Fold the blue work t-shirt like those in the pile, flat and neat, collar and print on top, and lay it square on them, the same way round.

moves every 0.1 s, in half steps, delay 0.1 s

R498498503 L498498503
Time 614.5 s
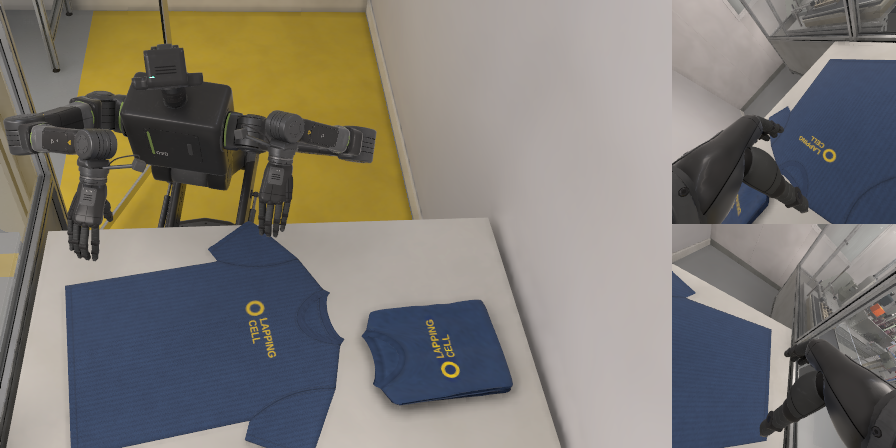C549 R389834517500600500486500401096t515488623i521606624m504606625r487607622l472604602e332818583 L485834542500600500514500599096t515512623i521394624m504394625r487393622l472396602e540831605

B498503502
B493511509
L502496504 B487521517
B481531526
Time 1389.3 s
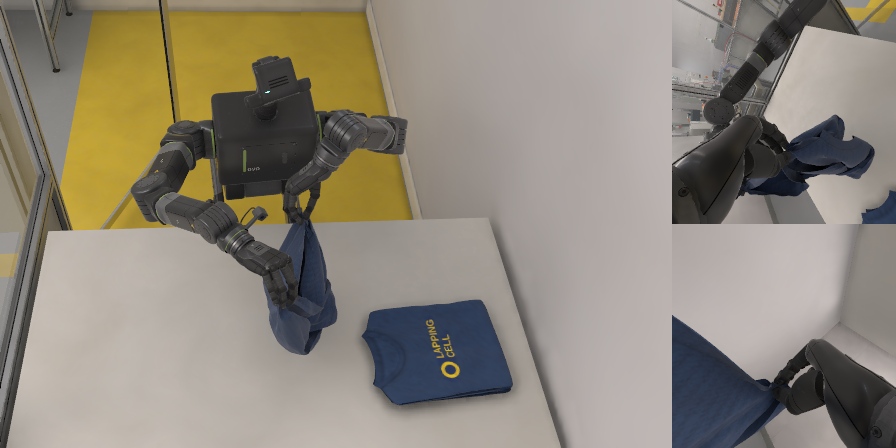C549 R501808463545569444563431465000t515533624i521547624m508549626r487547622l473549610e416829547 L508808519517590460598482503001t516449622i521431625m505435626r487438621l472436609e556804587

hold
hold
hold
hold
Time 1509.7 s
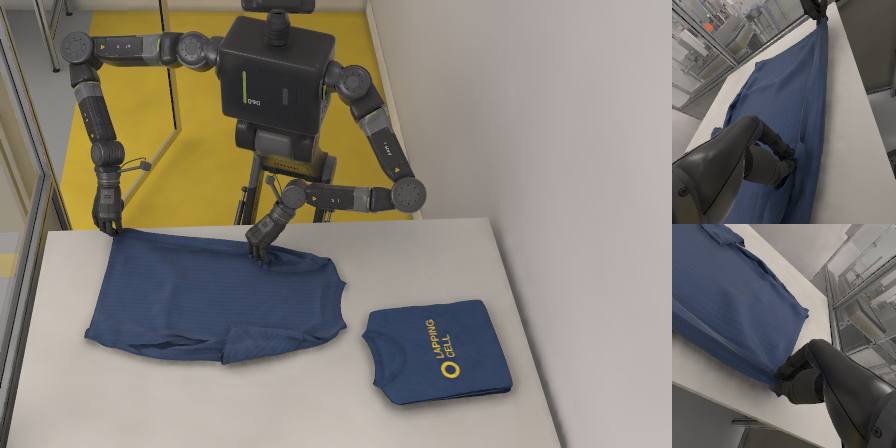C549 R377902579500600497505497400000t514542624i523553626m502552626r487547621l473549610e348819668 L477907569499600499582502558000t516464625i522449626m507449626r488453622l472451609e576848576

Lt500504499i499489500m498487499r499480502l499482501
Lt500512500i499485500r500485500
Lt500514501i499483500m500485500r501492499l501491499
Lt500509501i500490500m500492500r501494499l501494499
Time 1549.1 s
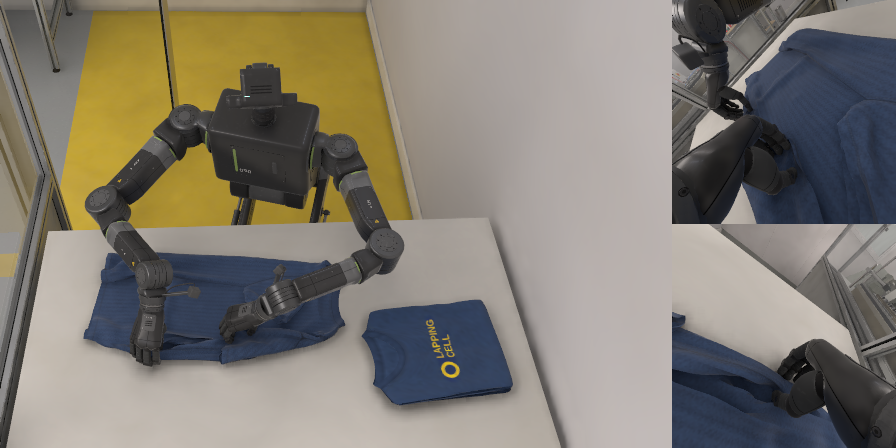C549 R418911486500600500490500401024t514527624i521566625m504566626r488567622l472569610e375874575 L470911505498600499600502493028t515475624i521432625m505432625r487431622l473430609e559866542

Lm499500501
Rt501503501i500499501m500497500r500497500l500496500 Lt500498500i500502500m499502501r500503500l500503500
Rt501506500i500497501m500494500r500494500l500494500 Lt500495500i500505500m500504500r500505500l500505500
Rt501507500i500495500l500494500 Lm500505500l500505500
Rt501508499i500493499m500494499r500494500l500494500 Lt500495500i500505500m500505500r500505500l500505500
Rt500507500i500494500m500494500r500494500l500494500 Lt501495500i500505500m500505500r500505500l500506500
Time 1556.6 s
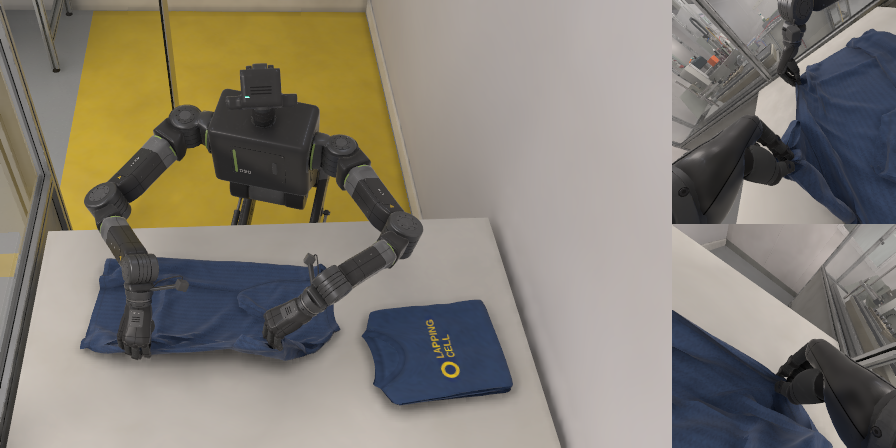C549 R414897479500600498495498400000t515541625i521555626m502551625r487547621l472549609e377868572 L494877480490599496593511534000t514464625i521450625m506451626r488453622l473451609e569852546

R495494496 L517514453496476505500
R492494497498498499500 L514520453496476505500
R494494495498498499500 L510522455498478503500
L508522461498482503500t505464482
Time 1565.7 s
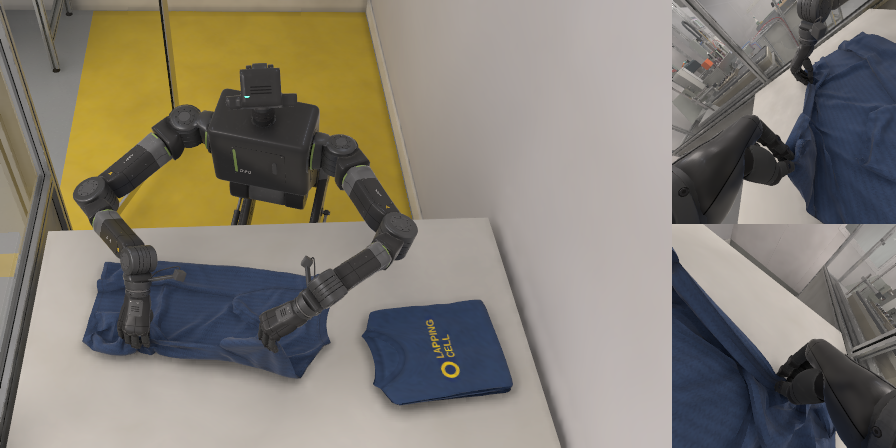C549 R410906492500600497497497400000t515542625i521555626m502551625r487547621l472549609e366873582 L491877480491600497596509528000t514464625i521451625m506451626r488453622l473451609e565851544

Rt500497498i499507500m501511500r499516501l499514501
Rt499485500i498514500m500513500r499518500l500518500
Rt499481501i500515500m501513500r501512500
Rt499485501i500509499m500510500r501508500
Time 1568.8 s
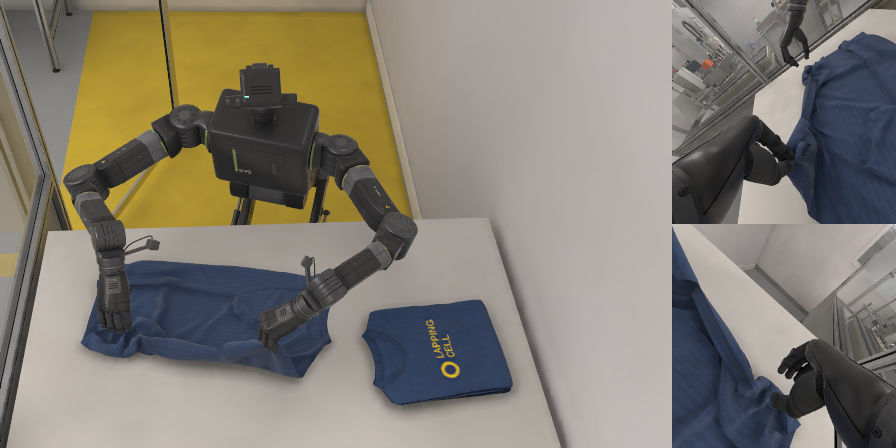C549 R399885495502600494521494402028t515525624i521568625m504568625r487569622l472570609e359866587 L491877480491600497596509528000t514464625i521451625m506451626r488453622l473451609e565851544

R484490508498492499500e491492509
hold
hold
hold
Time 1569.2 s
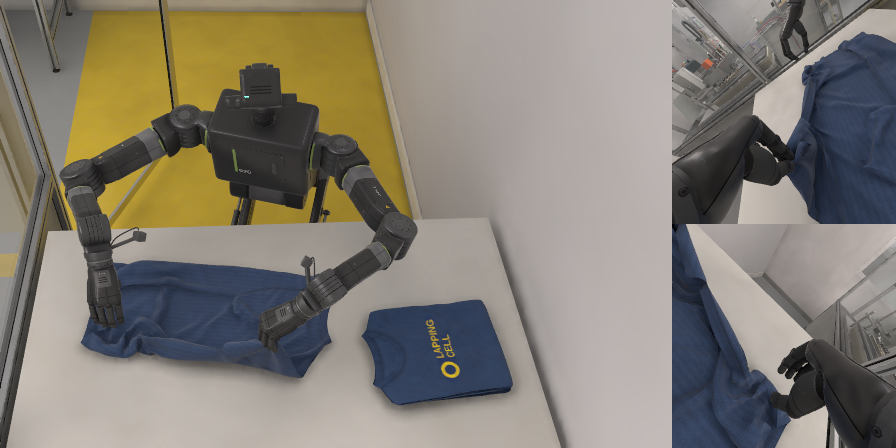C549 R395883496502600493528493404028t515525624i521568625m504568625r487569622l472570609e357864590 L491877480491600497596509528000t514464625i521451625m506451626r488453622l473451609e565851544

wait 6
R492502501500504500500
R482506502502512501500
R469514502502520501500
R462520502502526501500
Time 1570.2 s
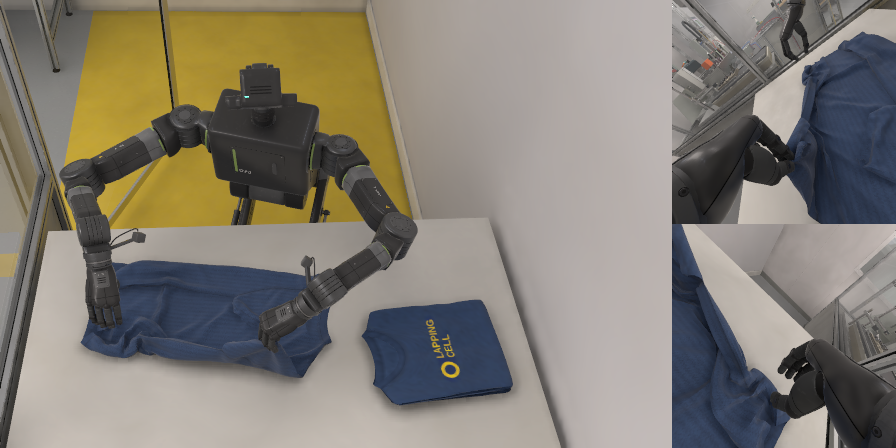C549 R393884496502600493524493403028t515525624i521568625m504568625r487569622l472570609e356865590 L491877480491600497596509528000t514464625i521451625m506452626r488453622l473451609e565851544

R459526502503530500500
R462530502503532500500
R466534503502534501500
R473536503502534501500
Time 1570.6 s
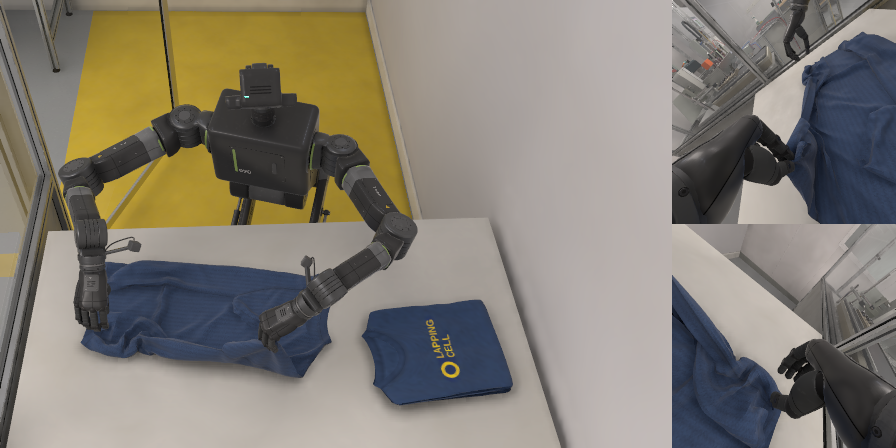C549 R385889496501600495505495400028t515525624i521568625m504568625r487569622l472570609e355866592 L491877480491600497596509528000t514464625i521451625m506452626r488453622l473451609e565851544

R480538503502532501500
R486540502502530501500
R492540501502520501500
R497542500503510500500
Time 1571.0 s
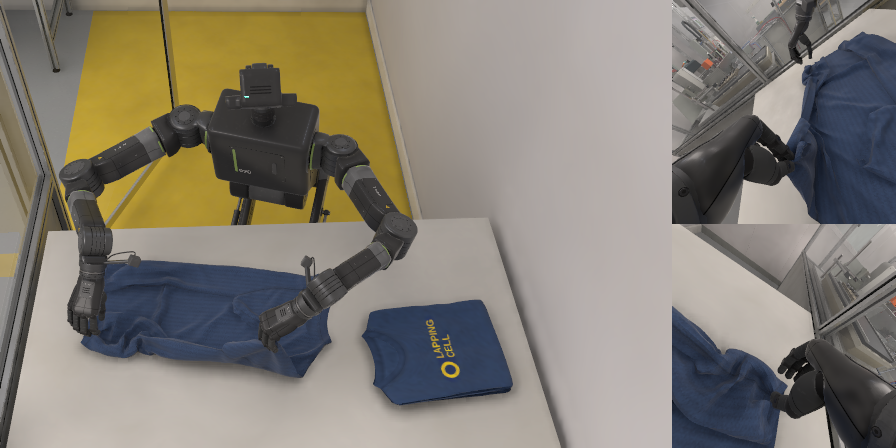C549 R381897497499600496482496402028t515525624i521568625m504568625r487569622l472570609e355869593 L491877480491600497596509528000t514464625i521451625m506451626r488453622l473451609e565851544

R497538500503506500500
R499532502
R500524503502502501500
R502516501
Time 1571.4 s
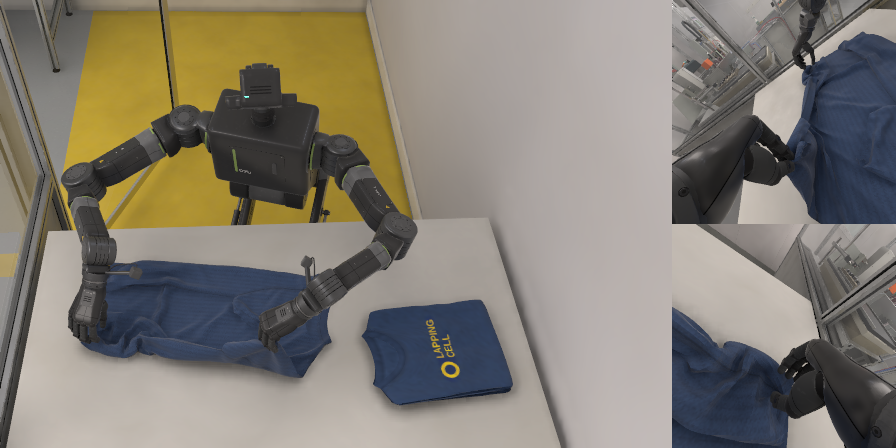C549 R380905496499600498477498403028t515525624i521568625m504568625r487569622l472570609e355872593 L491877480491600497596509528000t514464625i521451625m506451626r488453622l473451609e565851544

R502508501500502500500
hold
hold
hold
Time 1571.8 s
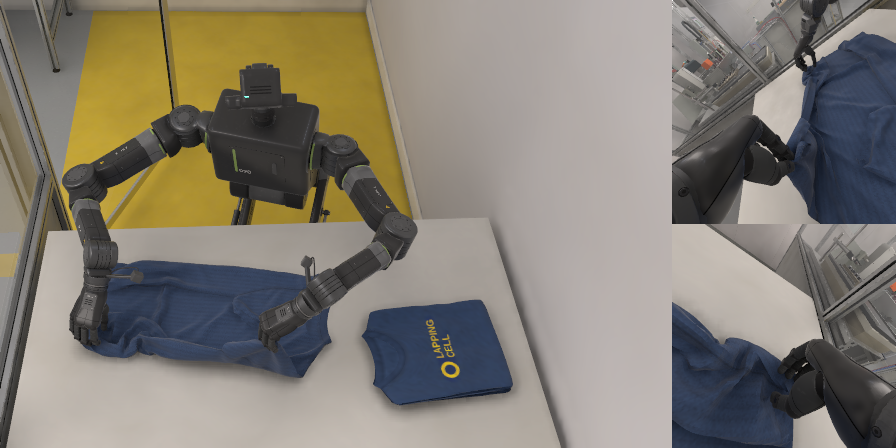C549 R380908496499600498476498403028t515525624i521568625m504568625r487569622l472570609e356873593 L491877480491600497596509528000t514464625i521451625m506451626r488453622l473451609e565851544

hold
hold
hold
R502496501
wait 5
R500500500
R500504500
R500506503
R500504503
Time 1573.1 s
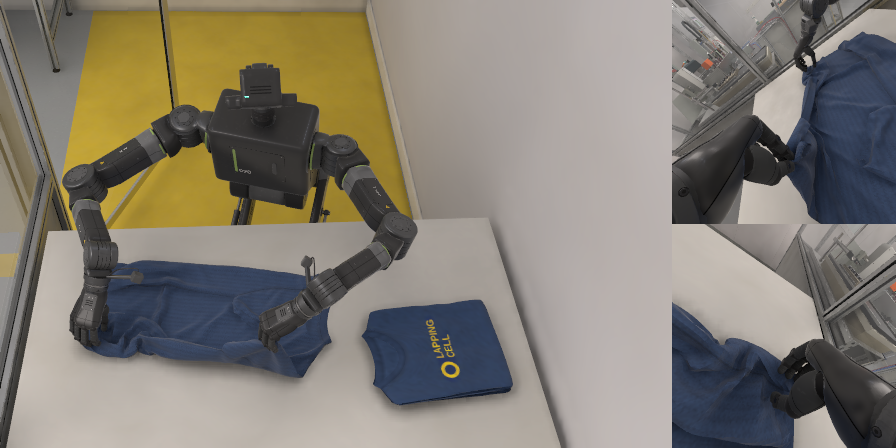C549 R380908496499600498476498403028t515525624i521568625m504568625r487569622l472570609e356873593 L491877480491600497596509528000t514464625i521451625m506452626r488453622l473451609e565851544

R500504503
R500504503
R502504501
R500502500
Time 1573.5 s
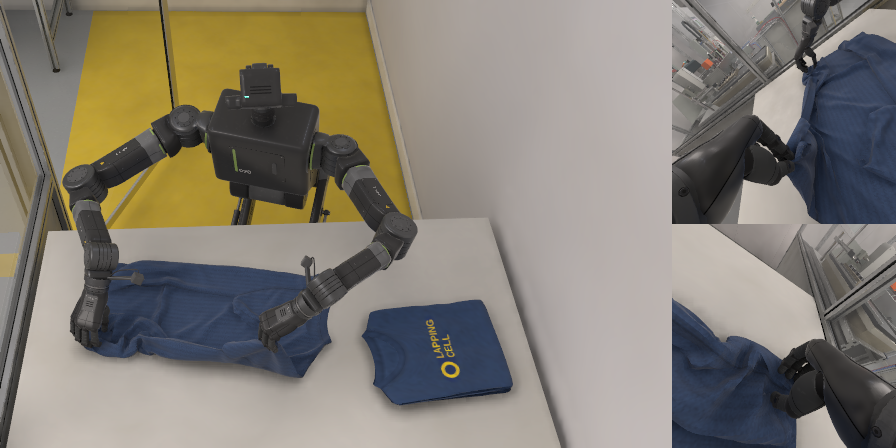C549 R380910496499600498476498403028t515525624i521568625m504568625r487569622l472570609e356874594 L491877480491600497596509528000t514464625i521451625m506452626r488453622l473451609e565851544

R502504501
R500504503
R500504503
R499506502
hold
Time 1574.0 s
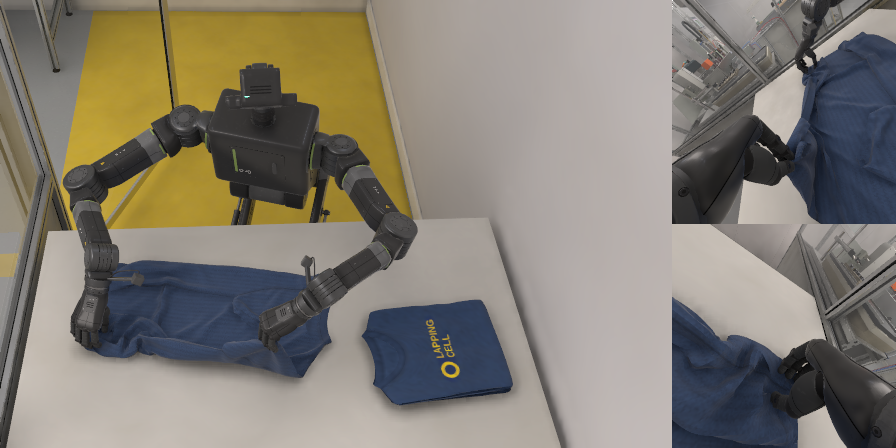C549 R380911496499600498476498403028t515525624i521568625m504568625r487569622l472570609e356875594 L491877480491600497596509528000t514464625i521451625m506452626r488453622l473451609e565851544

hold
Rt500504500i500496500m500496500r500495500l500496500
Rt500505500i500495500m500495500r500494500l500495500
Ri500495500m500495500r500494500l500495500
Rt500505500i500495500m500495500r500494500l500494500
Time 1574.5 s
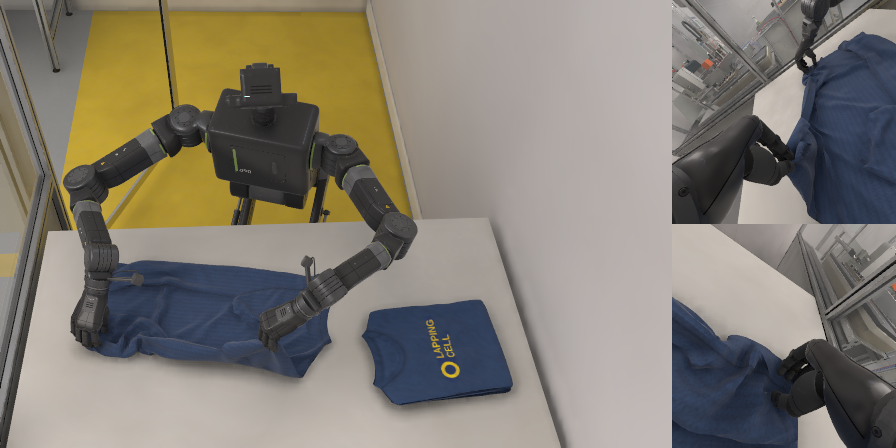C549 R380911496499600498476498403022t515527624i521564625m504565625r487564622l472566609e356875593 L491877480491600497596509528000t514464625i521451625m506452626r488453622l473451609e565851544

Rt500505500i500495500m500495500r500494500l500494500
Rt500505500i500495500m500495500r500494500l500494500
Rt500506500i500494500m500495500r500494500l500494500
Rt501506500i500494500m500495500r500494500l500494500
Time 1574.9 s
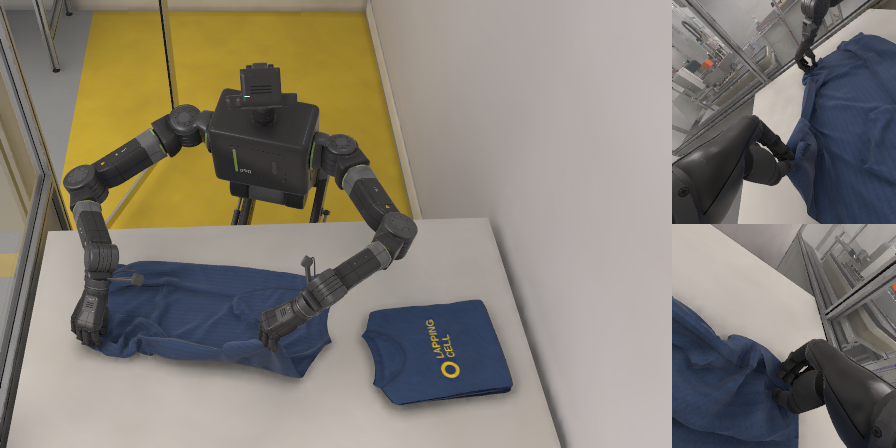C549 R380911496499600498476498403013t514531625i521559626m504559626r487557622l472559610e356875593 L491877480491600497596509528000t514464625i521451625m506452626r488453622l473451609e565851544

Rt501507500i500494500m500494500r500494499l500494500
Rt501508499i500493499m500494499r500494499l500494500
Rt500508499i500493498m500494499r500495500l500495500
Rt500508500i500494499m500494500
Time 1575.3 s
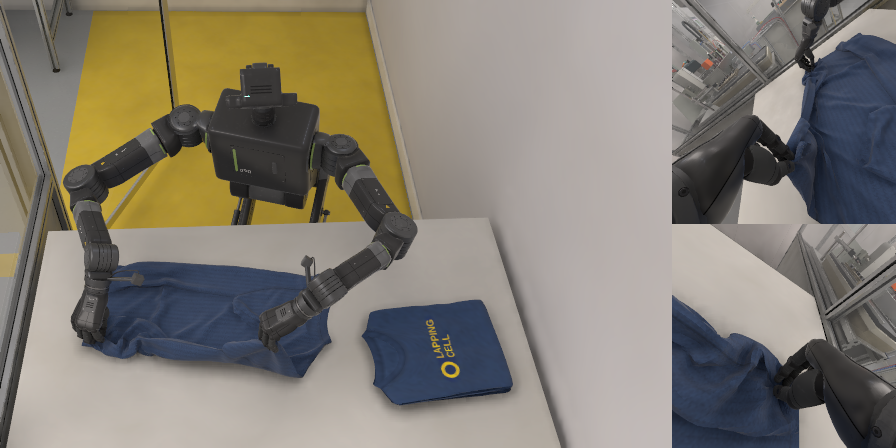C549 R380911496499600498476498403000t515537625i521551625m504552625r487549621l472551610e356875593 L491877480491600497596509528000t514464625i521451625m506452626r488453622l473451609e565851544

Rm500495500
Rt502513496i499496499m501497499
Rt503527489i498488495m501493496
Rt505536481i497482491m501490494
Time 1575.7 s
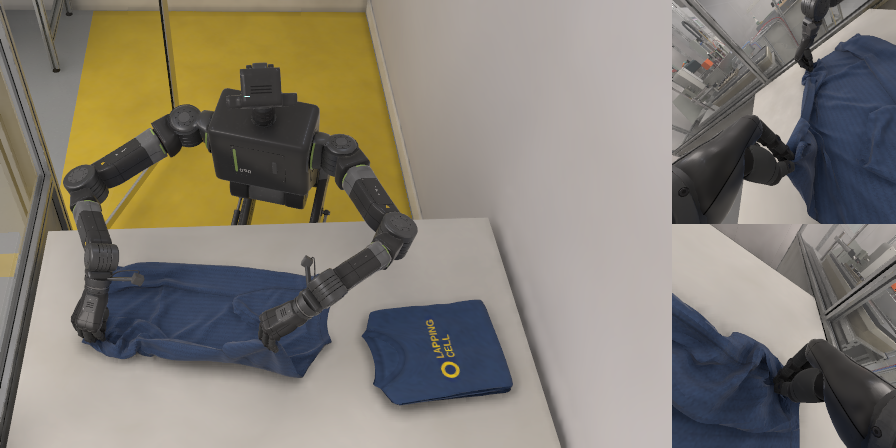C549 R380911496499600498476498403000t515542625i521549625m504549626r487547622l472549610e356875593 L491877480491600497596509528000t514464625i521451625m506452626r488453622l473451609e565851544

Ri498480490
hold
hold
R500504503t507527485
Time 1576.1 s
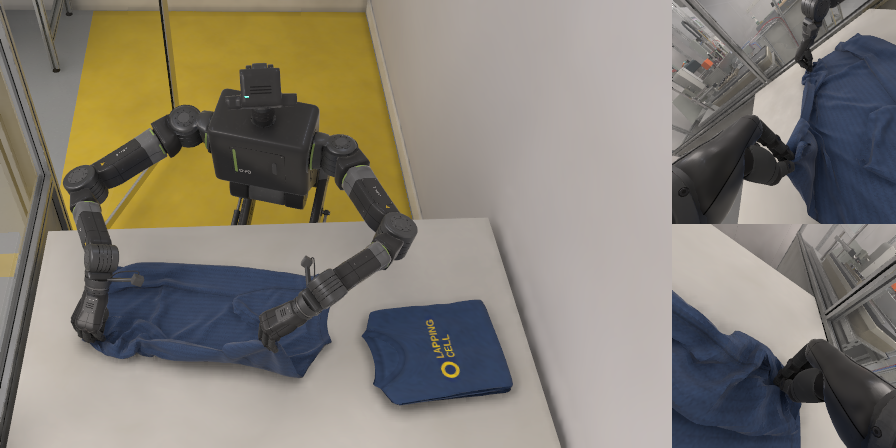C549 R380911496499600498476498403000t512549622i521548625m502547625r487547622l472549610e356875593 L491877480491600497596509528000t514464625i521451625m506452626r488453622l473451609e565851544

hold
R500506503
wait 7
R499508504
hold
R500506503
hold
hold
hold
hold
hold
R499500504
R498492503503498500500
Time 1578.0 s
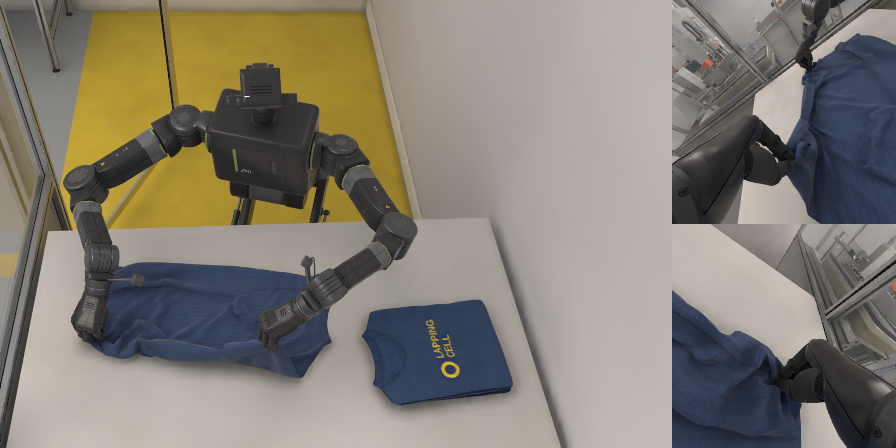C549 R380911496499600498476498403000t512549622i521547625m502547625r487547622l472549610e356875593 L491877480491600497596509528000t514464625i521451625m506452626r488453622l473451609e565851544

R497480500501496498500
R494468498500494500500
R492464497500494500500
R491466496500494500500
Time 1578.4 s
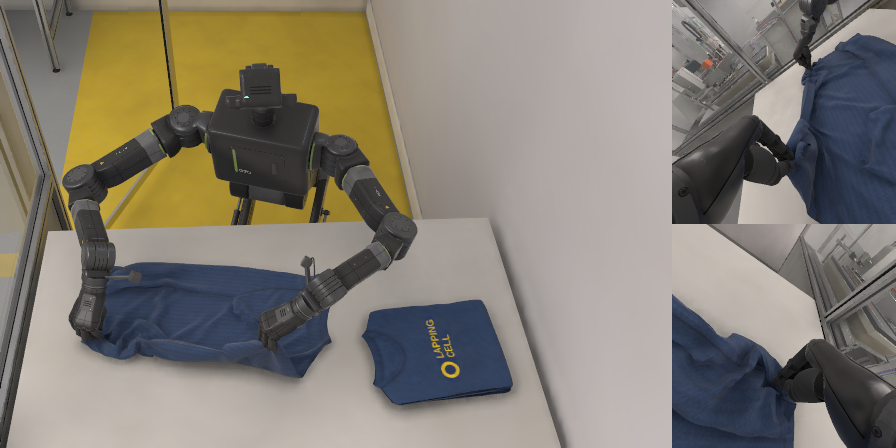C549 R379907496499600499479499402000t512549622i521547625m502547625r487547622l472549610e356874593 L491877480491600497596509528000t514464625i521451625m506452626r488453622l473451609e565851544

R490470493500492500500
R488472489500490500500
R486476485500488500500
R483480483500488500500t503494502i500503501m502503500r500504500l500504500
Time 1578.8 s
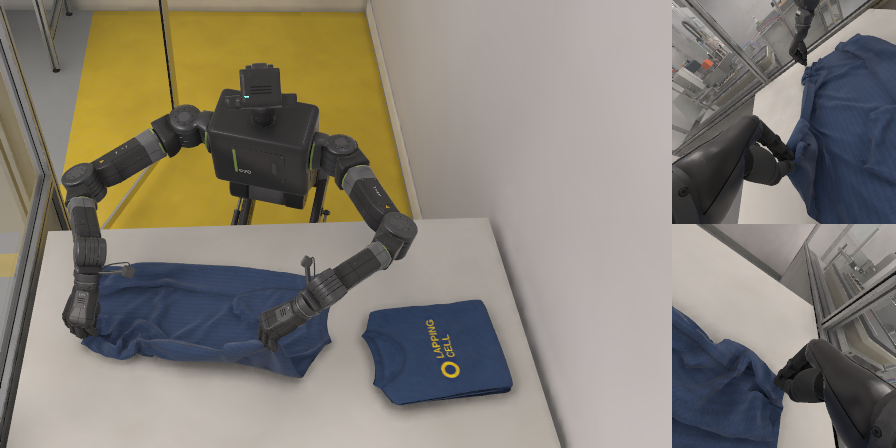C549 R377902494500600499484499401000t512549622i521547625m502547625r487547622l472549610e356871592 L491877480491600497596509528000t514464625i521451625m506452626r488453622l473451609e565851544

R485484484498492499500
R488488489498494499500t503497501i500500499m502502500
Rt503509496i499492497m500498499
R500496500t502509496i500492497
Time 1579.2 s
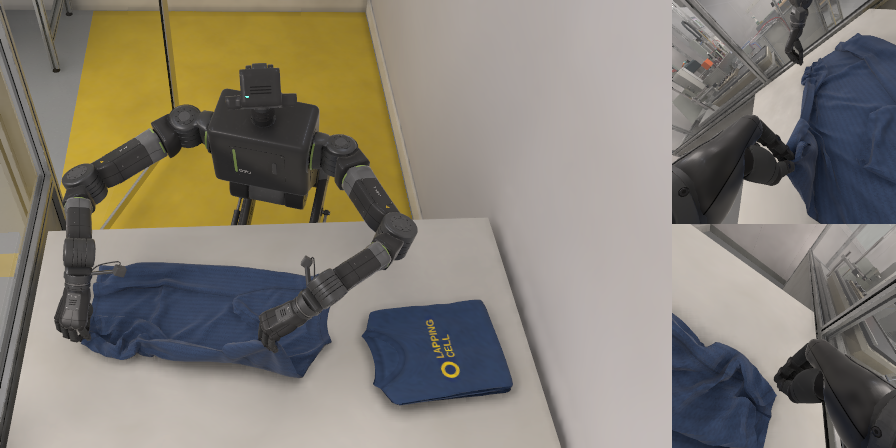C549 R374899491500600499490499400000t514547623i522552626m504550625r487551622l472553610e357869590 L491877480491600497596509528000t514464625i521451625m506452626r488453622l473451609e565851544

Rt501503498i500495498m499499499
Rt501496501i500499500m500501501
Rt500497500
hold
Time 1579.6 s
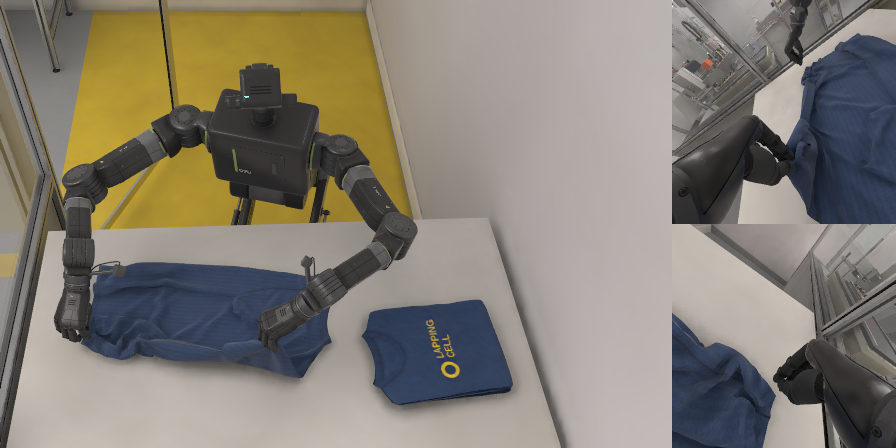C549 R374899490500600499490499400000t513547622i523552626m503550625r487551622l472553610e357869590 L491877480491600497596509528000t514464625i521451625m506452626r488453622l473451609e565851544

Rt500498500
Rm499501500
Rt500499500i500499500
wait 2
Rt500499500m500502501
hold
Ri500501500
hold
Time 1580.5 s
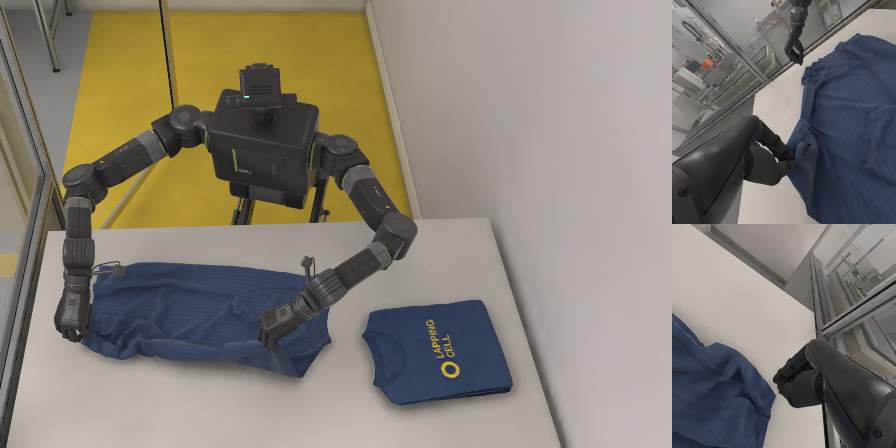C549 R374899490500600499490499400000t513545622i523550626m502551626r487551622l472553610e357869590 L491877480491600497596509528000t514464625i521451625m506451626r488453622l473451609e565851544

hold
Ri501502501
hold
hold
Rm500499499
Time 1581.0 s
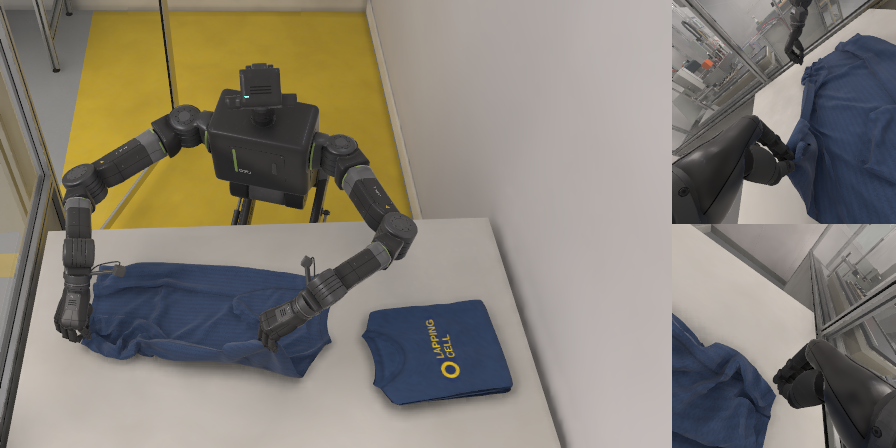C549 R374899490500600499490499400000t512544622i523550626m502552626r487551622l472553610e357869590 L491877480491600497596509528000t514464625i521451625m506451626r488453622l473451609e565851544

hold
Rm501499499
hold
hold
hold
hold
hold
Rm500498499
hold
Ri499500500
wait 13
Rm501498499
hold
hold
hold
hold
hold
hold
hold
hold
hold
R508496506500502500500i501500500
R518496513500506500500t500497501i501503501m500502500r500504500l500503500
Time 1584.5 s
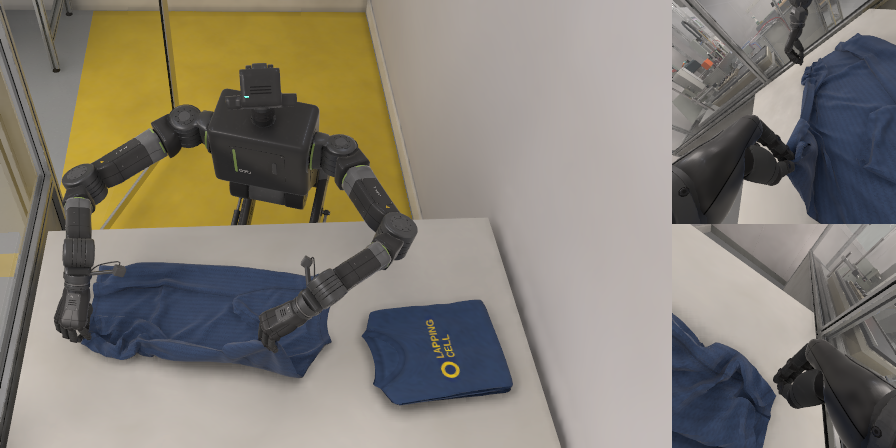C549 R374899491500600499490499400000t513544622i522550626m504551626r487551622l472553610e357869590 L491877480491600497596509528000t514464625i521451625m506451626r488453622l473451609e565851544

R530496519499512502500t500485502i501513502m499511501r500511500l499511501
R535498523499516502500t500474502i501521502m499523503r500521500l500517500
R536498521500516500500t501476501i500522500m500516500r501516500l500517500
R530496519500516500500t501486500i499515499m501511498
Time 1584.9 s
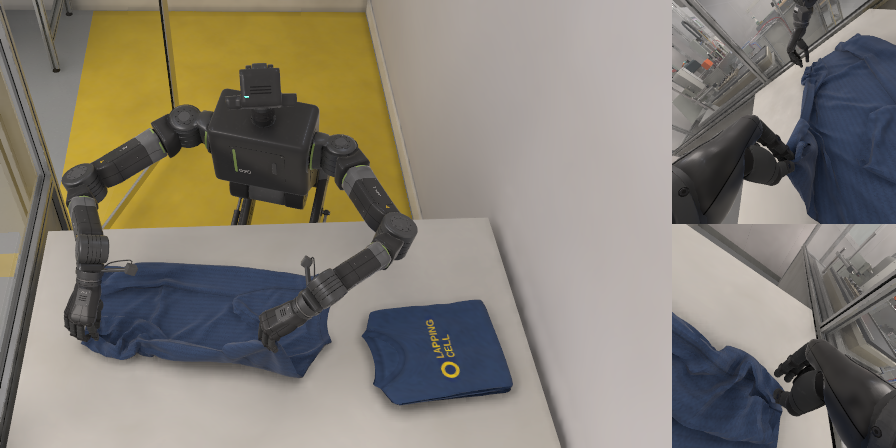C549 R380899494499600498482498402026t513526624i524565628m503568628r487566622l472567610e357870591 L491877480491600497596509528000t514464625i521451625m506451626r488453622l473451609e565851544

R522498514500514500500i498509499m501505498r500507500l501508499
R513502509500512500500t501499500i498502498
R506514505
R503526502t501501500
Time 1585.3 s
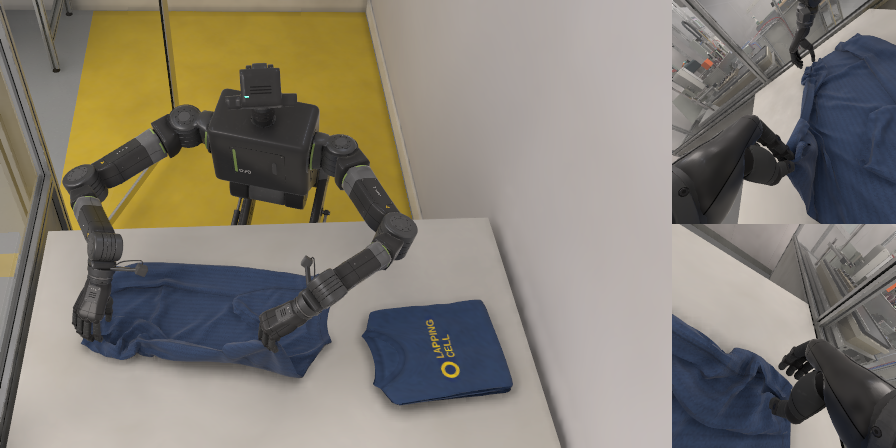C549 R384900496499600498473498404043t514517624i521576626m504575626r488575622l473577609e357871591 L491877480491600497596509528000t514464625i521451625m506451626r488453622l473451609e565851544

R503532502
R500532503e500508503
R500524503
R500516503
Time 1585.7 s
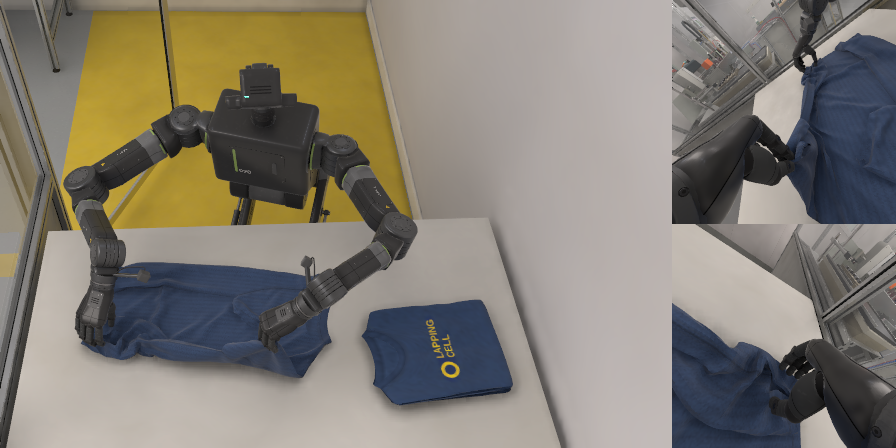C549 R384906496499600498473498404042t515518624i521576625m504575626r488576622l473578609e357873591 L491877480491600497596509528000t514464625i521451625m506451626r488453622l473451609e565851544

R500508503
hold
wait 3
R500498503
R500502503
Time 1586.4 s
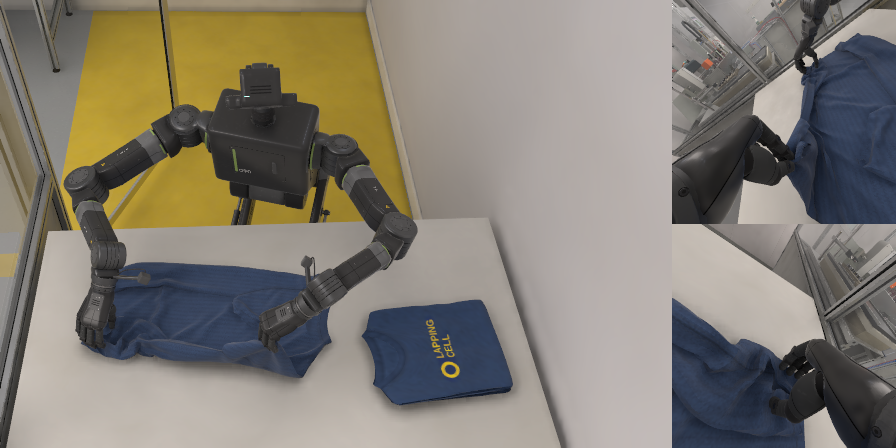C549 R384908496499600498473498404042t515518624i521576625m504575626r488576622l473578609e357874592 L491877480491600497596509528000t514464625i521451625m506451626r488453622l473451609e565851544

R502504501
R500504500
R502502501
R500504503
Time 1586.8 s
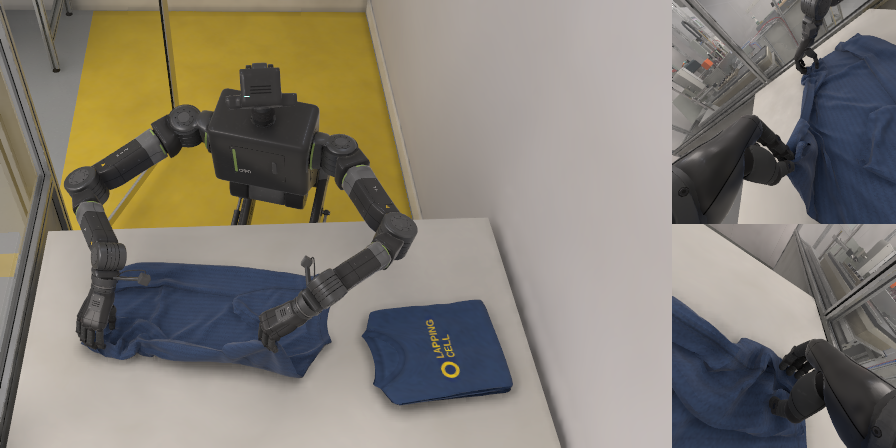C549 R384909496499600498473498404042t515518624i521576625m504575626r488576622l473578609e357874592 L491877480491600497596509528000t514464625i521451625m506451626r488453622l473451609e565851544

R500504503
R499504502
R499504502
R502504501t501501501
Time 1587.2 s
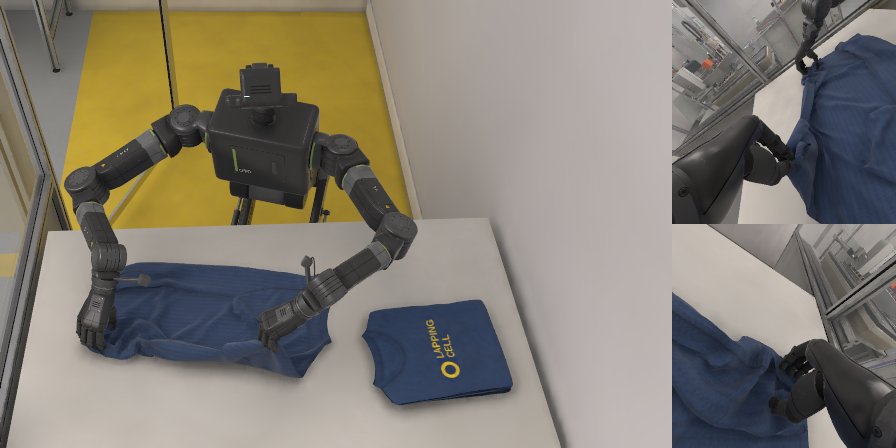C549 R384910496500600498473498404043t514518624i521576625m504575626r488576622l473578609e357875592 L491877480491600497596509528000t514464625i521451625m506451626r488453622l473451609e565851544

R502504501
hold
R500504503
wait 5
Rt502500500
hold
Rt501506500i500495500m500494500r500494500l500495500
hold
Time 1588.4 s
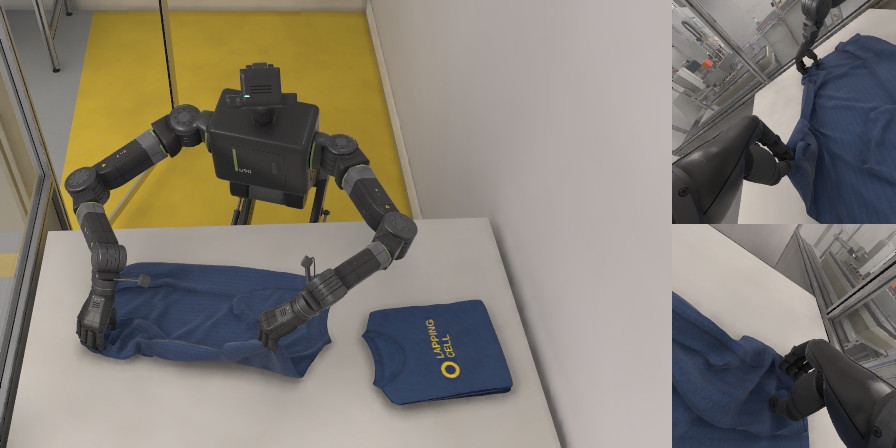C549 R384911496500600498473498404042t515518625i521576625m504575626r488576622l473577609e357875592 L491877480491600497596509528000t514464625i521451625m506451626r488453622l473451609e565851544

Ri500495500m500494500r500494500l500495500
Rt500506500i500495500m500494500r500494500l500495500
Rt500506500i500495500m500494500r500494500l500495500
R499506502t500506500i500495500m500494500r500494500l500495500
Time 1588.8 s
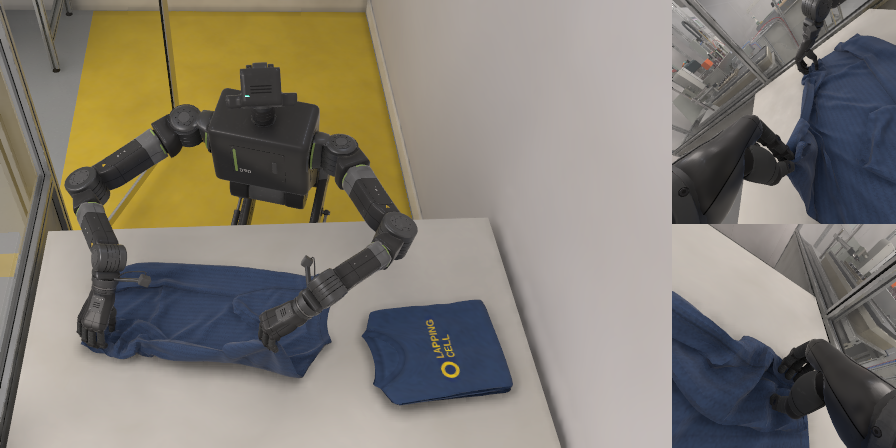C549 R384911496500600498473498404030t515523625i521569625m504566626r488567622l473570609e357875592 L491877480491600497596509528000t514464625i521451625m506451626r488453622l473451609e565851544

Rt500507499i500495500m500494499r500494500l500495500
Rt500507499i500495500m500494499r500494500l500495500
R499504502t500507500i500495500m500494500r500494500l500495500
Ri500495500m500495500r500494499l500495500
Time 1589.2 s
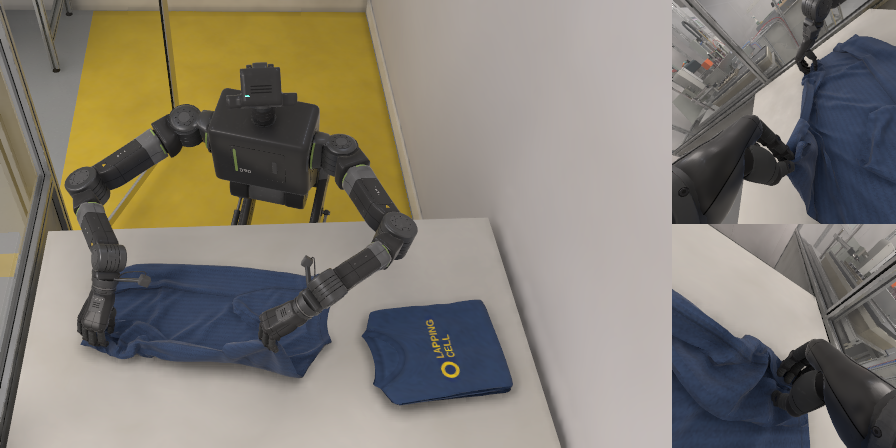C549 R384911496500600498473498404018t514528625i521562625m504559625r487560622l473564609e357875592 L491877480491600497596509528000t514464625i521451625m506451626r488453622l473451609e565851544

Rt501506500i500495500m500495500r500494499l500495500
R500506503t501508499i500494500m500495500r500494500l500495500
Rt501509499i500494500m500495500r500495500l500495500
Rt501508499i500494500m500494500r500495500l500495500
